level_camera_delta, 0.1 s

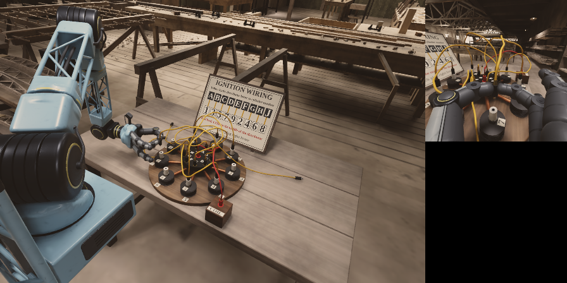R -190 611 881, 96 -1 -29, -29 0 -96, 5, tips 0 -17 158, 30 96 176, 0 12 161, -30 97 176. Base. Camera 1621, 3 56 83, 100 -6 0

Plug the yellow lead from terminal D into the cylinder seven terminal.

R500518500500500501495t500518488i500500500m500473481r500500500 B500500500
